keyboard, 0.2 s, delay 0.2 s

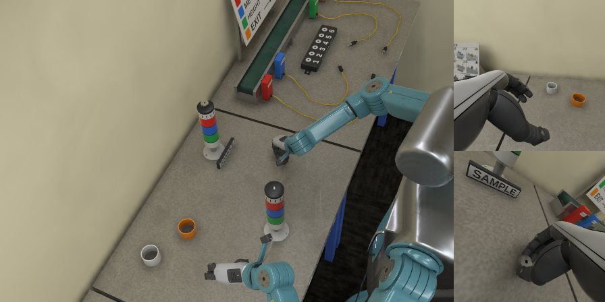R 44 1537 1134, 0 100 0, -44 0 90, 19, tips 15 30 124, 21 65 125, 4 63 125. L -126 1298 613, -9 82 57, 99 0 16, 65, tips 15 -7 124, 21 -87 125, 4 -87 125. Base. Camera 1554, -8 79 61, 100 10 0

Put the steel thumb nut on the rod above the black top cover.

R> a1 r23 s3 q1 x15 L> x1
